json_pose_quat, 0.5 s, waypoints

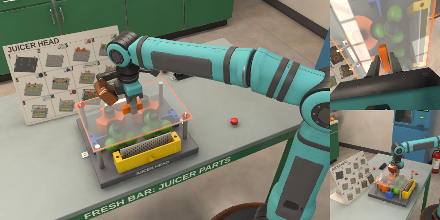R 513 304 154, 0 0 -100, -100 4 0, 29. Base. Camera -253 559 884, 66 -32 -68, -45 -89 -1
{"arm": {"position": [0.513, 0.304, 0.154], "rotation": [0.002, 0.693, -0.721, 0.001], "gripper": 0.029}, "base": [0.000, 0.000, 0.000]}

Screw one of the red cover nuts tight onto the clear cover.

{"arm": {"position": [0.510, 0.293, 0.200], "rotation": [-0.001, 0.693, -0.721, -0.002]}}
